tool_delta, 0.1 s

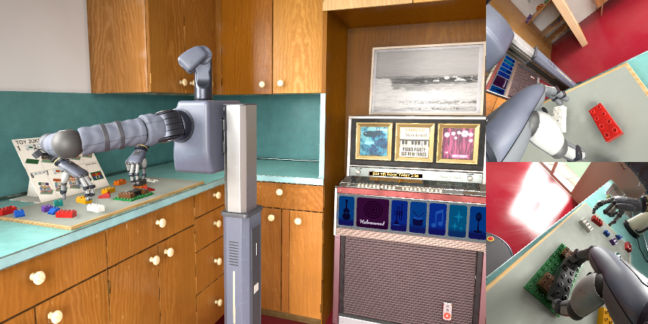R -458 334 1895, 3 100 1, -24 1 -97, 58, tips 15 12 124, 23 84 125, 6 84 125, -10 43 56, -22 42 51. L -616 336 1568, 1 100 1, -98 0 17, 85, tips 15 4 124, 23 -96 125, 6 -97 125, -10 -40 66, -21 -39 60. Base. Camera 413, 0 13 99, 100 1 0

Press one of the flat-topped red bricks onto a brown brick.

R492538505499499518485t501526495i499486499m500486497r500500500l500500500 L540513503500501496499t500500500i500500500m500500500l500500500 B500500500
